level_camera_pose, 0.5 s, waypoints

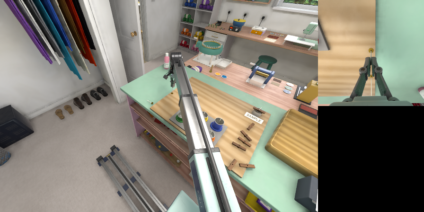R 111 621 797, 0 100 0, -73 0 69, 2. Base. Camera 724, 0 74 68, 100 0 0
R528655449500600500427500569002 B500500500

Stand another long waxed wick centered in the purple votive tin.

R529651447500600500427500569000
